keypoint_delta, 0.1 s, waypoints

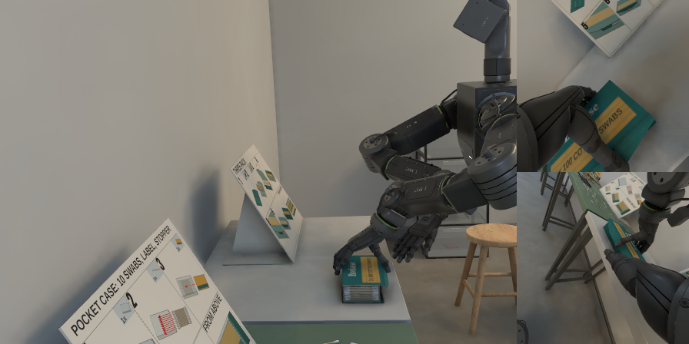R 388 523 1341, -4 100 -3, -81 -5 -58, 25, tips 47 87 62, 22 120 81, 4 129 85, -15 123 80, -34 103 71. L 212 505 1256, 0 100 0, 97 0 -26, 81, tips 13 20 98, 18 -98 99, 3 -96 101, -10 -96 99, -24 -90 84. Base. Camera 532, -1 19 98, 100 7 0

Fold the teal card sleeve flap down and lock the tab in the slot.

R499499501496500496504501502t501500500i500500500m500499500r500500500l501500500 L499501500500500501500500501t499500500i500500500m500500499r500499500l500500500 B500500500
